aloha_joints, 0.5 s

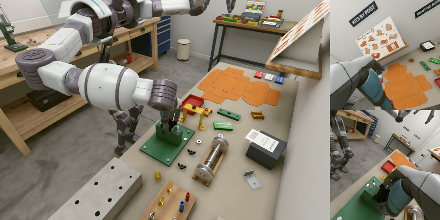R joints 100 72 -80 86 122 -79 -81, 656 -472 119, 0 0 -100, 0 100 0, 49, tips 21 22 153, 34 93 155, 9 90 154. L joints 110 43 -48 115 68 -112 57, 660 164 462, 0 0 -100, -100 0 0, 119, tips 22 14 152, 30 -130 154, 6 -130 154. Torso joints 480. Base. Camera 876 -1007 656, -32 71 -63, 91 42 0
[1.921, 0.743, -0.836, 1.999, 1.186, -1.947, 0.996, 1.00, 0.022, 0.014, 0.152, 0.030, -0.130, 0.154, 0.006, -0.130, 0.154, 1.738, 1.254, -1.399, 1.494, 2.138, -1.380, -1.415, 0.41, 0.021, 0.022, 0.153, 0.034, 0.093, 0.155, 0.009, 0.090, 0.154, 0.480, 0.000, 0.000, 0.000]

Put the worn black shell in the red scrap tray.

[1.917, 0.745, -0.837, 1.999, 1.185, -1.944, 0.996, 1.00, 0.022, 0.014, 0.152, 0.030, -0.130, 0.154, 0.006, -0.130, 0.154, 1.769, 1.244, -1.357, 1.569, 2.119, -1.384, -1.288, 0.29, 0.023, 0.042, 0.149, 0.033, 0.082, 0.153, 0.008, 0.080, 0.152, 0.481, 0.000, 0.000, 0.000]
